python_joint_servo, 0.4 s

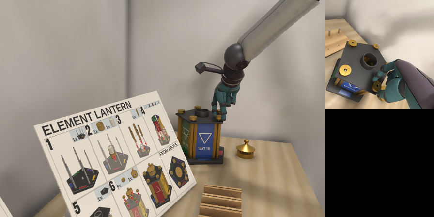R joints -5 21 -21 117 -47 35 101, 448 -193 968, 0 0 -100, 21 -98 0, 2, tips 3 35 124, 29 58 125, 7 45 69, -10 42 62, -21 40 56. Torso joints 683. Base. Camera 432 821 1255, 20 -94 -26, -98 -21 3
arm.servo_j([-0.081, 0.362, -0.372, 2.037, -0.820, 0.619, 1.756])
arm.gripper.move(0.002)
arm.move_thumb(0.003, 0.035, 0.124)
arm.move_index(0.029, 0.058, 0.125)
arm.move_middle(0.007, 0.045, 0.069)
arm.move_ring(-0.010, 0.042, 0.062)
arm.move_little(-0.021, 0.040, 0.056)
torso.move(0.683)
base.move(0.000, 0.000, 0.000)

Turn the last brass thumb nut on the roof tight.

arm.gripper.move(0.000)
arm.move_thumb(0.017, 0.040, 0.121)
arm.move_index(0.020, 0.052, 0.122)
